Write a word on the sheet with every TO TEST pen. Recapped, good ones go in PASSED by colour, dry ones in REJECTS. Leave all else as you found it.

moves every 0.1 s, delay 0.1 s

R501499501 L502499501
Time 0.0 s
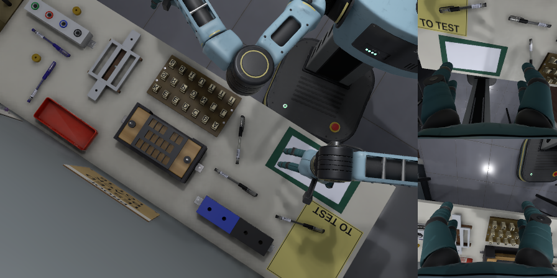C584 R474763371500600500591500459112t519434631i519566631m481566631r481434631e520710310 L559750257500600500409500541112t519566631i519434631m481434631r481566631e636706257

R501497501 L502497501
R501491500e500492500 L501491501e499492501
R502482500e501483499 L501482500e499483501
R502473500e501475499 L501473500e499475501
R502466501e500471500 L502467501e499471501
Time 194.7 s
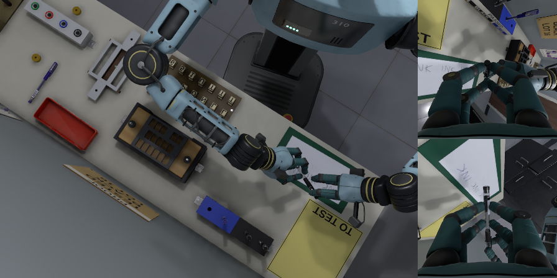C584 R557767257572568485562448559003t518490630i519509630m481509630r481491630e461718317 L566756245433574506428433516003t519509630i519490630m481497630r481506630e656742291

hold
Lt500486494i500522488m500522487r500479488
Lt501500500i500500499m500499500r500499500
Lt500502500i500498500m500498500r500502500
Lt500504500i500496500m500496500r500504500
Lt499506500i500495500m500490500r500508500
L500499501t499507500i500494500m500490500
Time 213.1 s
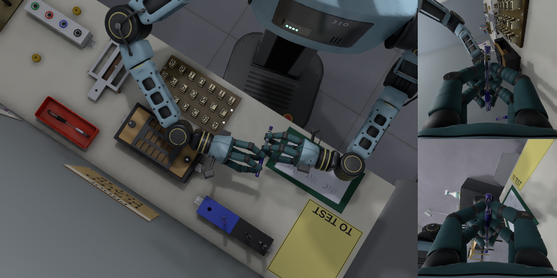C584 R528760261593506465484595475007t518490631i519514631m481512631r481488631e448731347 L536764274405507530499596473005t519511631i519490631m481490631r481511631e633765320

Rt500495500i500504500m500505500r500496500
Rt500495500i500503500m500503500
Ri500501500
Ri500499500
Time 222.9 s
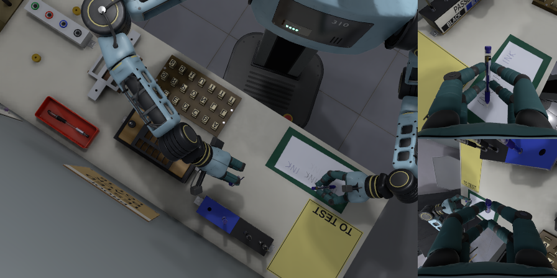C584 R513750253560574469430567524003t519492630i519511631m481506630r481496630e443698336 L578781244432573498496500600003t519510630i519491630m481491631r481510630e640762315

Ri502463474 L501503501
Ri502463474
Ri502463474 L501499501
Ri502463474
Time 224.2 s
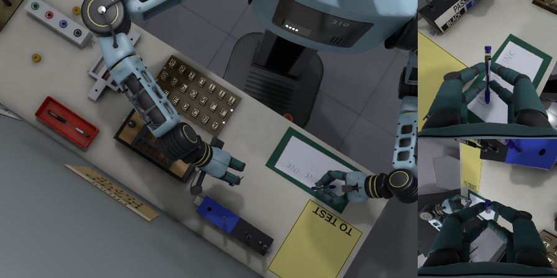C584 R513750253560574469430567524003t517492631i519511631m481506630r481496630e443698336 L578781244432573498496500600003t519510630i519491630m481491631r481510630e640762315

Ri502463474 L506500509
Ri502463474 L507500509
Ri502463474 L506500510500500500500
Ri502463474 L505500509
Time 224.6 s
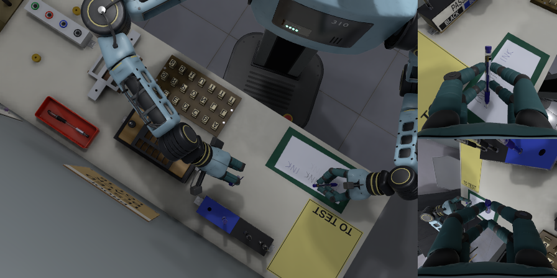C584 R513750253560574469430567524003t518492631i519511631m481506630r481496630e443698336 L579781246432573498496500600003t519510630i519491630m481491631r481510630e641762317

Ri502463473 L503498506
Ri502463473 L501496504
Ri502463473 L496496503
Ri501463473 L493497503
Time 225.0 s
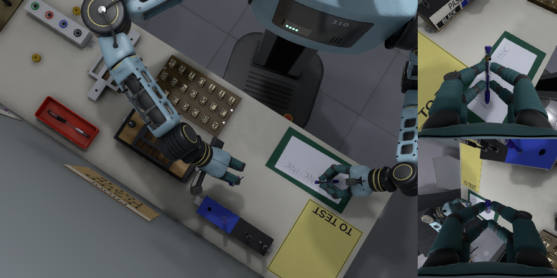C584 R513750253560574469430567524003t518492631i519511631m481506630r481496630e443698336 L580781248432573498497500600003t519510630i519491630m481491631r481510630e642762319

Ri501463473 L494501503
Rt501522488i501463473 L496503501
Ri501463473 L497504498
Ri501463473 L496502494
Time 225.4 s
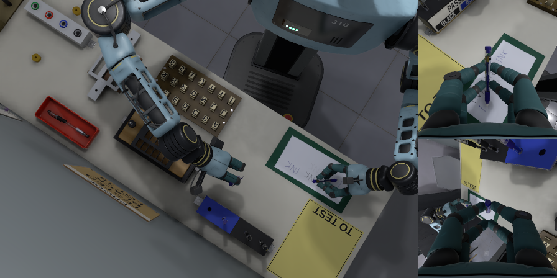C584 R513750253560574469430567524003t518492631i519511631m481506630r481496630e443698336 L579781249432573498497500600003t519510630i519491630m481491631r481510630e641762319

Ri501463473 L496500492
Ri501463473 L495500491
Ri501463473 L495500491
Ri501463473 L495500493
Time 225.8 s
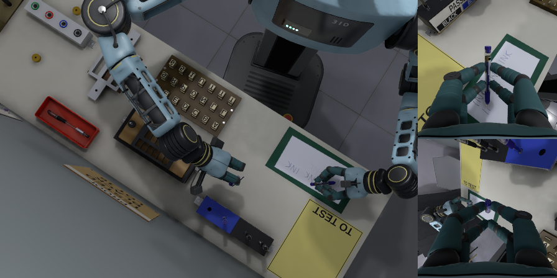C584 R513750253560574469430567524003t518492631i519511631m481506630r481496630e443698336 L577781247432573498496500600003t519510630i519491630m481491631r481510630e640762317

Ri501463473 L497500499
Ri501463473 L499499505
Ri501463473 L500499509
Ri501463473 L501500511
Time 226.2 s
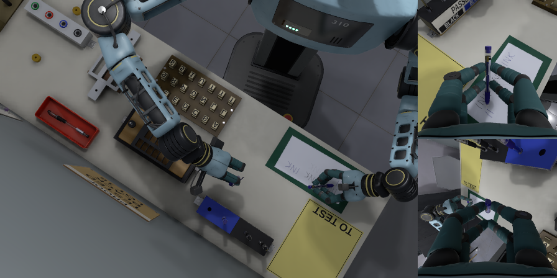C584 R513750253560574469430567524003t518492631i519511631m481506630r481496630e443698336 L576781246432573498497500600003t519510630i519491630m481491631r481510630e640762316

Ri501463473 L501500511
Ri501463473 L501500512
Ri501463473 L501500512
Ri501463473 L500500510
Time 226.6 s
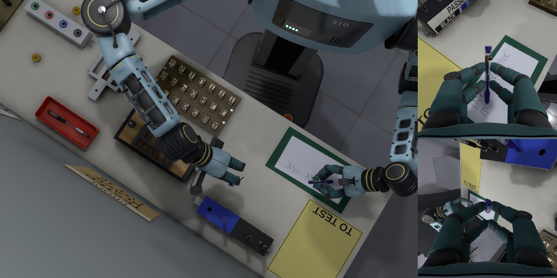C584 R513750253560574469430567524003t518492631i519511631m481506630r481496630e443698336 L576781249432573498497500600003t519510630i519491630m481491631r481510630e641762319

Ri501463473 L498500503
Ri501463473 L496500497
Ri502463473 L495500493
Ri502463473 L494500491r500465474
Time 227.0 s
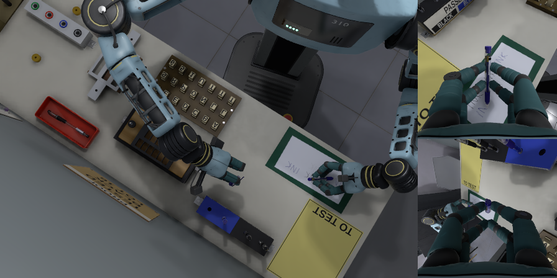C584 R513750253560574469430567524003t518492631i519511631m481506630r481496630e443698336 L576782250432573498497500600003t519510630i519491630m481491631r481510630e641763320

Ri502463473 L494500490
Ri502463473 L495499491
Ri502463473 L497497494
Ri502463473 L498495499
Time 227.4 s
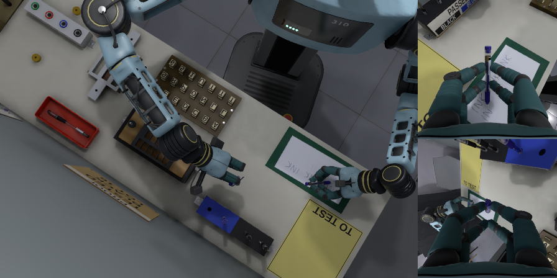C584 R513750253560574469430567524003t518492631i519511631m481506630r481496630e443698336 L574782247432573498497500600003t519510630i519491630m481491631r481510630e639763316

Ri502463473 L496495504
Ri502463473 L495497507
Ri502463473 L496501506
Ri502463473 L499504504
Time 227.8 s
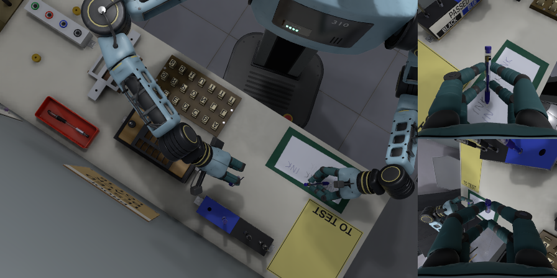C584 R513750253560574469430567524003t518492631i519511631m481506630r481496630e443698336 L572780247432573498496500600003t519510630i519491630m481491631r481510630e639763316

Ri502463473 L502504505
Ri502463473 L504502507
Ri502462473 L505501509
Ri502462473 L506500510
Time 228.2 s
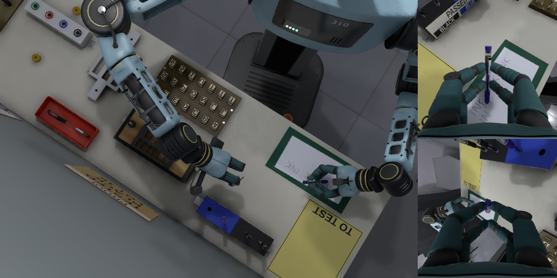C584 R513750253560574469430567524003t518492631i519511631m481506630r481496630e443698336 L572781248432573498497500600003t519510630i519491630m481491631r481510630e639763317

Ri502462473 L506500510
Ri502462473 L505499510
Ri502462473 L503497507
Ri502462473 L501496503
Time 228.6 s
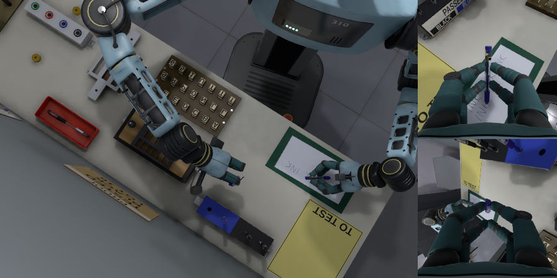C584 R513750253560574469430567524003t518492631i519511631m481506630r481496630e443698336 L574781251432573498497500600003t519510630i519491630m481491631r481510630e640763320

Ri502462473 L495496498
Ri502462473 L490497494
Ri502462473 L486498492
Ri502462473 L487500493
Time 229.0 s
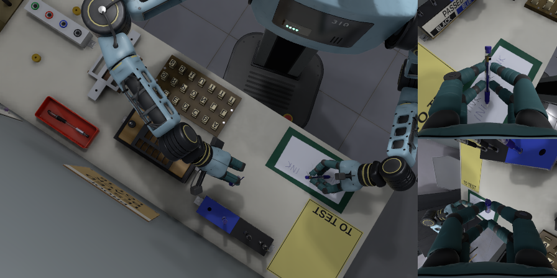C584 R513750253560574469430567524003t518492631i519511631m481506630r481496630e443698336 L573780251432573498497500600003t519510630i519491630m481491631r481510630e640763320

Ri502462473 L491502495
Ri502462472 L497504498
Ri502462472 L504503500
Ri502462472 L510501501
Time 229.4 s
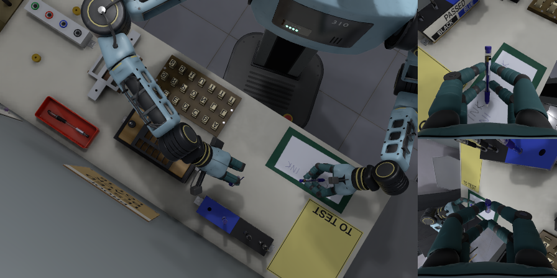C584 R513750253560574469430567524003t518492631i519511631m481506630r481496630e443698336 L570781249432573498497500600003t519510630i519491630m481491631r481510630e638763317

Ri502462472 L513500501
Ri502462472 L512500502
Ri502462472 L507500504
Ri502462472 L502500507
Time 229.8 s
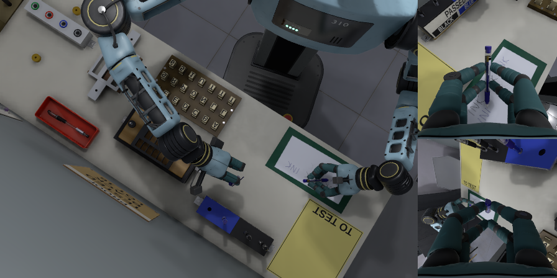C584 R513750253560574469430567524003t518492631i519511631m481506630r481496630e443698336 L573781249432573498497500600003t519510630i519491630m481491631r481510630e640763318

Ri502462472 L499500509
Ri502462472 L497500510
Ri502462472 L496500510
Ri502462472 L496499509
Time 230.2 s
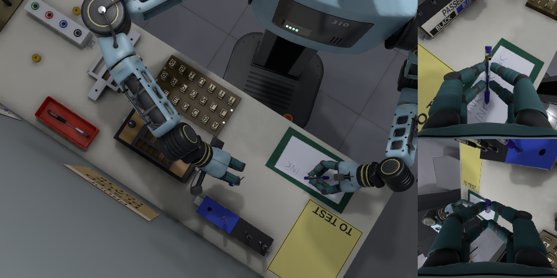C584 R513750253560574469430567524003t518492631i519511631m481506630r481496630e443698336 L573781251432573498497500600003t519510630i519491630m481491631r481510630e640763320

Ri502462472 L498495507
Ri502462472 L499493504
Ri502462472 L500494502
Ri502462472
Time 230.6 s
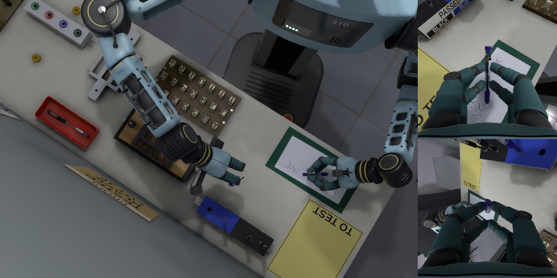C584 R513750253560574469430567524003t518492631i519511631m481506630r481496630e443698336 L572780254432573498497500600003t519510630i519491630m481491631r481510630e640763321

Ri502462472
Ri502462472
Ri502462472
Ri502462472 L500499501e496501500
Ri502462472 L500493501499501500500
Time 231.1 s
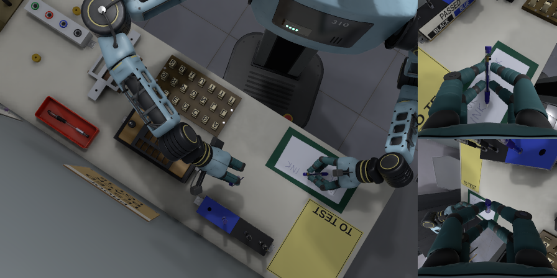C584 R513750253560574469430567524003t518492631i519511631m481506630r481496630e443698336 L572780254432573498497500600003t519510630i519491630m481491631r481510630e640763321

Ri502462472 L499485502497503500500
Ri502462472 L493482504489514500500
Ri502462472 L484485506479527500500
Ri502462472 L477489508470539501500
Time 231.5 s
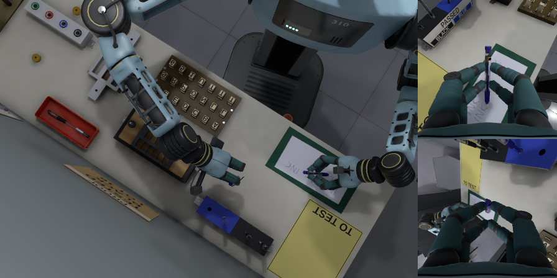C584 R513750253560574469430567524003t518492631i519511631m481506630r481496630e443698336 L571776254432573498505507600003t519510630i519491630m481491631r481510630e640763320

Ri502462472 L473492510464547502500
Ri502462472 L471493511461550503500
Ri502462472 L471494511460551505500e502495477
Ri502462472 L471495511459552506500e498495478
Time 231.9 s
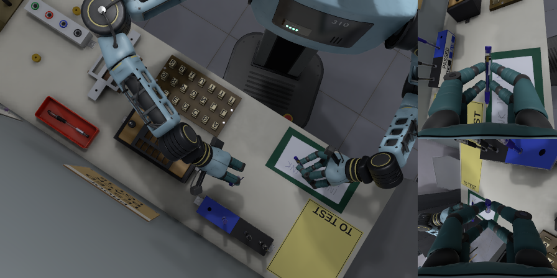C584 R513750253560574469430567524003t518492631i519511631m481506630r481496630e443698336 L562773258431572505552544574003t519510630i519491630m481491631r481510630e643761313

Ri502462472 L471495511459552507500
Ri502462472 L470495511458551508500
Ri502462472 L470495511459551510500
Ri503462472 L471495511459550511500
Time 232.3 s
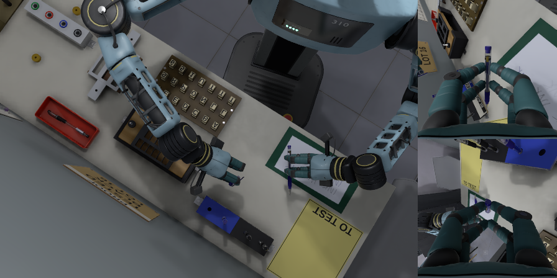C584 R513750253560574469430567524003t518492631i519511631m481506630r481496630e443698336 L552771261430570513571570507003t519510630i519491630m481491631r481510630e642759305

Ri503462472 L471495511459550512500
Ri503462472 L472495511460548513500
Ri503462472 L473495510462544513500e486498483
R504502504i503462472 L477493506471534511500
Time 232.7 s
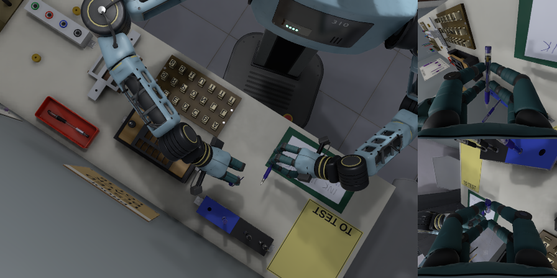C584 R513750253560574469430567524003t518492631i519511631m481506630r481496630e443698336 L542770265430568521546565440003t519510630i519491630m481491631r481510630e639757298

R508505507i503462472 L481492500481522508500
R509505508i503462472 L487492498
Ri503462472 L493495498496504502500
Ri503462472
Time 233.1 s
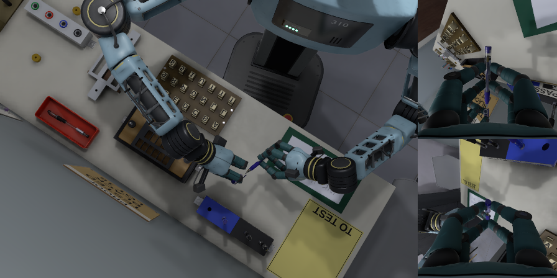C584 R515752255560574469430567524003t518492631i519511631m481506630r481496630e443698336 L535768265430567524522553418003t519510630i519491630m481491631r481510630e634756293

Ri503462472
R501500501t499521489i503462472 L501499501500500500500
Ri503462472
R502501501t500525486i502459467m500465472r500535471 L501500501t500476486i500536473m500538471r500462471
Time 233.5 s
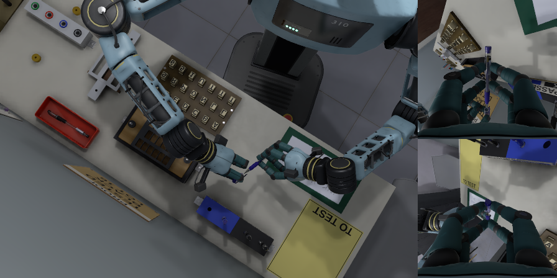C584 R516752255560574469430567524003t518492631i519511631m481506630r481496630e443698337 L535767265430567524521553418003t519510630i519491630m481491631r481510630e634756293

R506503504t500526484i502458465m500464470r500536469 Lt500475485i500538471m500539469r500461469
R509506507i502458465 L501500501501500499500
R512508510i502458465 Lr500461468
R513509511i502458465
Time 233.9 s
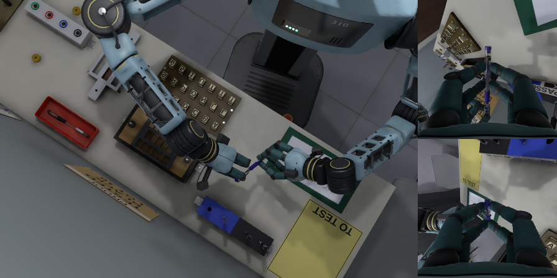C584 R517753256560574469430567524003t517491631i519511631m481506630r481496630e443698336 L535768265430567525522553418003t519510630i519491630m481491631r481510630e634756293

R513508510t501526484i502458465
R511507509i502458465
R511508510i502458465
R512508510i502458465 L498497499499500501500
